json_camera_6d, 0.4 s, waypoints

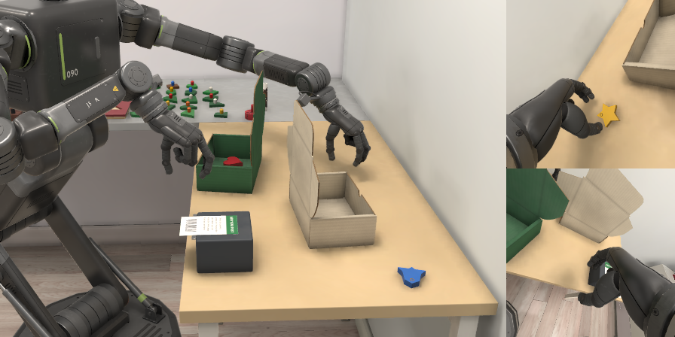R -145 3 1279, -1 91 40, 99 8 -15, 60, tips 15 9 124, 23 84 125, 7 84 125, -10 40 66, -22 39 59. L 240 -27 1548, 0 92 40, -88 -19 43, 53, tips 15 -13 124, 24 -81 125, 6 -81 125, -10 -40 66, -21 -39 59. Base. Camera 1455, 1 -92 -40
{"right": {"position": [-0.145, 0.003, 1.279], "rotation": [0.164, -0.396, 0.903, 0.986, 0.075, -0.147], "gripper": 0.060, "thumb": [0.015, 0.009, 0.124], "index": [0.023, 0.084, 0.125], "middle": [0.007, 0.084, 0.125], "ring": [-0.010, 0.040, 0.066], "little": [-0.022, 0.039, 0.059]}, "left": {"position": [0.240, -0.027, 1.548], "rotation": [-0.473, 0.350, -0.809, -0.881, -0.187, 0.434], "gripper": 0.053, "thumb": [0.015, -0.013, 0.124], "index": [0.024, -0.081, 0.125], "middle": [0.006, -0.081, 0.125], "ring": [-0.010, -0.040, 0.066], "little": [-0.021, -0.039, 0.059]}, "base": [0.000, 0.000, 0.000]}

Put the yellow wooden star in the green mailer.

{"right": {"position": [-0.145, 0.003, 1.279], "rotation": [0.165, -0.396, 0.903, 0.986, 0.075, -0.147], "gripper": 0.061, "thumb": [0.015, 0.009, 0.124], "index": [0.023, 0.084, 0.125], "middle": [0.007, 0.085, 0.125], "ring": [-0.010, 0.040, 0.065], "little": [-0.021, 0.039, 0.059]}, "left": {"position": [0.230, -0.014, 1.544], "rotation": [-0.621, 0.309, -0.720, -0.783, -0.218, 0.582], "gripper": 0.068, "thumb": [0.015, -0.005, 0.124], "index": [0.024, -0.089, 0.125], "middle": [0.006, -0.088, 0.125], "ring": [-0.010, -0.040, 0.066], "little": [-0.021, -0.039, 0.059]}, "base": [0.000, 0.000, 0.000]}
